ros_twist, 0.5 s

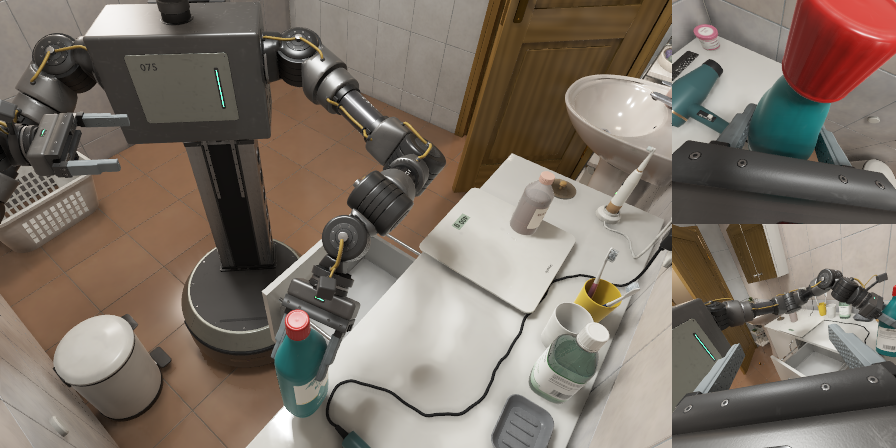R 394 -65 1245, -9 99 -7, 99 9 -5, 110. L 731 233 1054, 68 -42 -60, -52 -85 0, 69. Camera 1027 257 1700, -67 7 -74, 9 100 1

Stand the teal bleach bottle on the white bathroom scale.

right_twist: {linear: {x: 0.000, y: 0.000, z: 0.000}, angular: {x: 0.00, y: 0.00, z: 0.00}}
right_gripper: {position: 0.110}
left_twist: {linear: {x: -0.080, y: 0.169, z: 0.004}, angular: {x: 0.00, y: 0.00, z: 0.41}}
left_gripper: {position: 0.059}
